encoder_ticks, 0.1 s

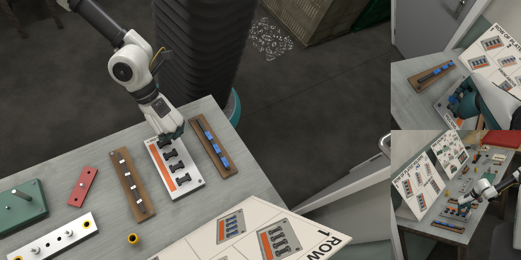R joints -39 72 111 32 -21 35, 358 -437 54, 6 1 -100, 99 15 6, 3, tips 15 34 124, 16 58 125, 6 45 64, -10 42 58, -22 41 52. Torso joints 397. Base. Camera 625 -629 684, -33 35 -88, 62 78 8
1601,2866,3308,2414,1805,2451,3,15,34,124,16,58,125,6,45,64,-10,42,58,-22,41,52,397,0,0,2048

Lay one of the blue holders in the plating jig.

1622,2805,3299,2271,1721,2637,0,15,40,122,17,51,123,6,45,64,-11,42,58,-21,40,53,397,0,0,2048
